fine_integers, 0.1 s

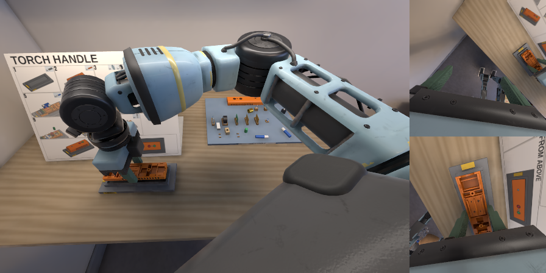R 490 -7 55, 0 0 -100, 85 -53 0, 43. L 469 289 265, 0 0 -100, 0 -100 0, 110. Base. Head -34 48. Camera 219 -44 411, 55 -38 -74, -56 -83 0
48959,-734,5525,27504,15162,6,4306,46895,28857,26501,31410,7,-9,11000,0,0,0,-5994,8402

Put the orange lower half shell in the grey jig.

49013,-771,5153,27507,15158,2,3365,46893,28853,26503,31411,6,-8,11000,-30,-2,-2,-5987,8401
